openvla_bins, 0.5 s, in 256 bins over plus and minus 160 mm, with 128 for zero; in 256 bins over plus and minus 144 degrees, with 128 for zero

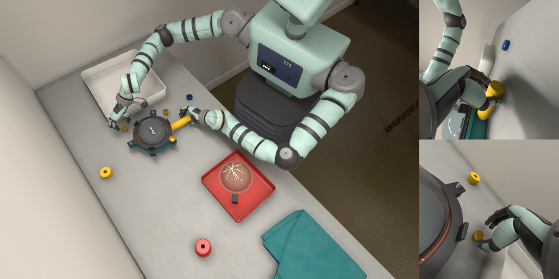R -360 -62 1087, 0 48 88, -77 56 -30, 36, tips 12 15 104, 18 64 105, 3 64 105. L -102 -87 1137, -55 41 73, 56 83 -5, 25, tips 13 -20 104, 18 -58 105, 2 -58 105. Base. Camera 979, 1 -48 -88

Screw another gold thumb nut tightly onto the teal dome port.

129 137 147 128 128 128 116 128 128 128 128 128 128 128 128 128 128 128 128 128 128 128 33 128 128 128 128 128 128 128 128 128 128 128 128
